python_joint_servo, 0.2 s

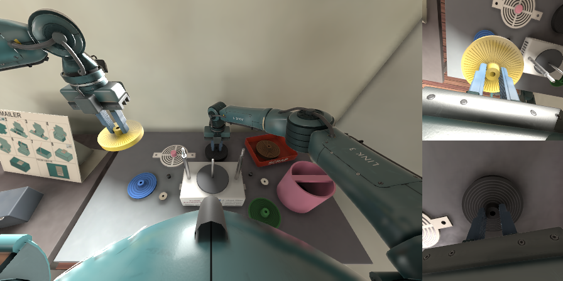R joints 79 2 -103 49 -90 73 48, 561 -26 40, -1 0 -100, -1 -100 1, 24. L joints 119 58 -104 113 -72 94 53, 403 255 303, 0 0 -100, 0 -100 0, 24. Torso joints 427. Base. Head 0 46. Camera 110 0 556, 70 0 -72, 0 -100 0
right.servo_j([1.375, 0.042, -1.796, 0.848, -1.564, 1.276, 0.833])
right.gripper.move(0.024)
left.servo_j([2.072, 1.019, -1.818, 1.972, -1.262, 1.642, 0.927])
left.gripper.move(0.024)
torso.move(0.427)
base.move(0.000, 0.000, 0.000)
head.move(0.000, 0.801)

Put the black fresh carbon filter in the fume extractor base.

right.servo_j([1.415, 0.071, -1.786, 0.916, -1.556, 1.305, 0.866])
right.gripper.move(0.000)
left.servo_j([2.074, 1.020, -1.817, 1.973, -1.261, 1.643, 0.929])
left.gripper.move(0.000)
